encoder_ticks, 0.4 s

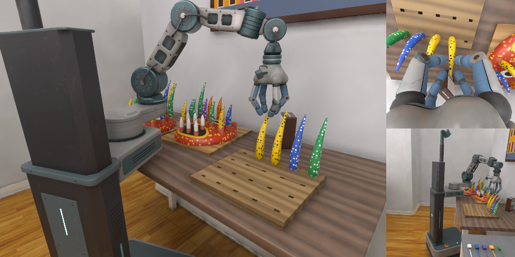R joints 10 74 29 79 -1 72 -110, 271 -469 995, 0 0 -100, 89 45 0, 32, tips 0 -26 158, 26 0 158, 0 26 157, -26 0 157. Torso joints 588. Base. Camera -567 -506 1203, 88 34 -32, 35 -94 -3
2163,2888,2379,2946,2042,2869,793,32,0,-26,158,26,0,158,0,26,157,-26,0,157,588,0,0,2048

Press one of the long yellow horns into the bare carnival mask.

2134,2940,2412,3029,2048,2750,766,32,0,-26,157,26,0,158,0,25,157,-25,0,157,588,0,0,2048
